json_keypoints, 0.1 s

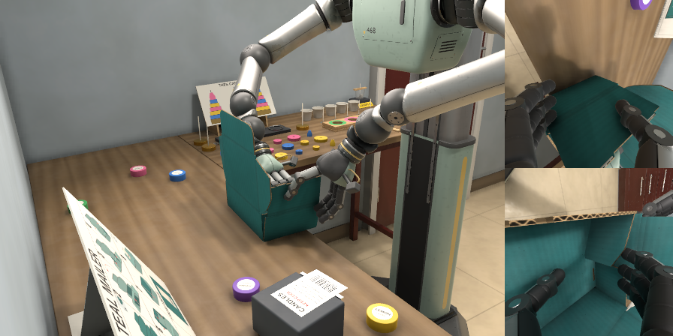R 522 72 46, 3 69 -72, 3 72 69, 71, tips 0 -42 144, 23 51 147, 0 47 147, -23 47 146. L 514 173 103, 53 -33 -78, 79 -15 60, 81, tips 0 46 147, 23 -53 148, 0 -53 148, -23 -53 148. Base. Camera 1042 947 566, -42 -83 -37, -88 47 -5
{"right": {"points": [518.0, -11.4, 132.8, 521.0, 39.1, 14.9, 523.3, 104.6, 78.1], "thumb": [0.0, -41.6, 144.1], "index": [23.0, 50.7, 146.8], "middle": [0.0, 47.1, 146.5], "ring": [-23.0, 47.3, 146.4]}, "left": {"points": [450.5, 213.1, 196.8, 554.0, 165.6, 133.6, 474.5, 181.0, 72.8], "thumb": [0.0, 46.4, 147.0], "index": [23.0, -52.5, 148.0], "middle": [0.0, -52.6, 148.0], "ring": [-23.0, -52.8, 147.8]}, "base": [0.0, 0.0, 0.000]}

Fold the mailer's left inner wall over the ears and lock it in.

{"right": {"points": [516.5, -18.0, 121.9, 518.4, 25.0, -3.0, 521.8, 104.7, 73.2], "thumb": [0.0, -59.0, 144.1], "index": [23.0, 49.9, 146.7], "middle": [0.0, 46.8, 146.5], "ring": [-23.0, 46.1, 146.8]}, "left": {"points": [455.2, 210.5, 196.5, 559.3, 151.4, 137.3, 469.4, 180.0, 67.2], "thumb": [0.0, 59.1, 144.7], "index": [23.0, -55.7, 146.8], "middle": [0.0, -55.4, 146.8], "ring": [-23.0, -58.4, 146.1]}}
